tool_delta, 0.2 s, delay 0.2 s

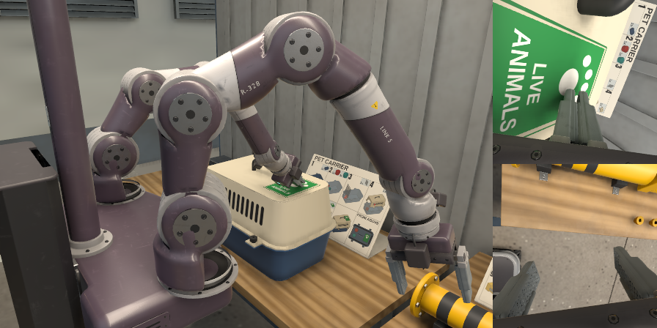R 327 430 550, 33 94 -3, 77 -29 -56, 94. L 173 473 1149, 52 64 56, 44 -76 47, 4. Base. Camera 780, 0 33 94, 100 0 0

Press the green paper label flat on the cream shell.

R500501500 L531482480501499500504 B500500500
